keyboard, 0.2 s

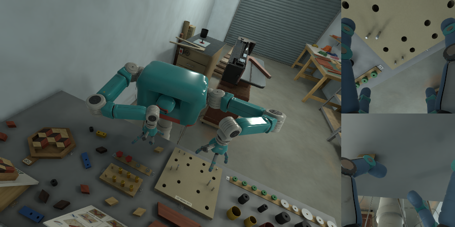R 22 795 633, -1 100 0, -48 -1 88, 41, tips 0 -27 112, 95 0 110, 0 27 111, -97 0 108. L 335 656 463, 0 100 -1, -97 1 25, 126, tips 0 73 123, 73 0 123, 0 -73 123, -73 0 123. Base. Camera 893, 13 66 74, 98 -19 0

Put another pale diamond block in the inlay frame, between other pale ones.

R> d48 f12 s2 q1
